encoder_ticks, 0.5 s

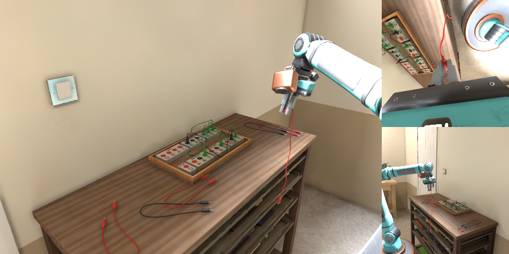R joints 22 -19 99 15 99 -122, 436 -91 268, 11 23 -97, -97 -19 -15, 10. Base. Camera -187 695 632, 77 -48 -41, -54 -84 -1
2299,1828,3179,2217,3173,663,10,0,0,2048

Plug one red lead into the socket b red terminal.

2366,1853,3000,2214,3278,648,0,0,0,2048
